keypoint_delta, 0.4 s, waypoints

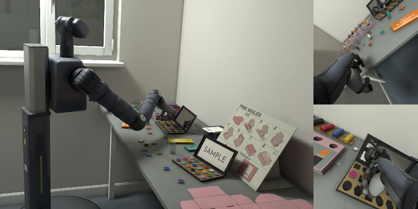R 109 631 2094, -3 97 23, 97 -3 26, 11, tips 17 28 106, 18 63 108, 6 44 70, -10 41 62, -22 40 56. L -362 580 2271, 2 100 4, -97 3 -25, 22, tips 16 -21 106, 17 -72 108, 6 -43 74, -9 -40 66, -21 -39 59. Base. Camera 659, 2 24 97, 100 -6 0

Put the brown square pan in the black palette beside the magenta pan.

R500512501505500502496500500t500501499i500498499m500500500r500500500l500500500 L500499499500500501500500501t500500500i500500500m500500500r500500500l499500499 B500500500
